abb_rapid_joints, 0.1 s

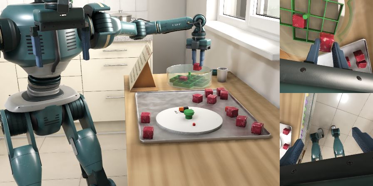R joints 119 25 -98 84 -64 98 -121, 471 -95 327, 0 0 -100, 0 -100 0, 110. L joints 110 124 -95 74 -103 98 -120, 82 737 123, 1 -1 -100, 94 35 1, 28. Torso joints 371. Base. Camera 1234 -374 492, -79 52 -31, 56 83 -2
T_ROB_R: MoveAbsJ [119.3,24.6,-97.6,83.9,-64.0,97.7,-120.7], vmax, fine, tool0;
T_ROB_R: g_MoveTo 110.0;
T_ROB_L: MoveAbsJ [110.0,123.8,-94.6,74.3,-103.1,98.5,-119.7], vmax, fine, tool0;
T_ROB_L: g_MoveTo 27.5;
Set_torso [371.3];
Set_base [0.0,0.0,0.0];

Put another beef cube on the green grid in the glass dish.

T_ROB_R: MoveAbsJ [119.3,24.6,-97.6,84.0,-64.1,97.7,-120.7], vmax, fine, tool0;
T_ROB_L: MoveAbsJ [107.5,127.2,-91.6,69.9,-103.5,98.0,-127.3], vmax, fine, tool0;
T_ROB_L: g_MoveTo 26.7;
Set_base [-0.1,-0.2,0.0];
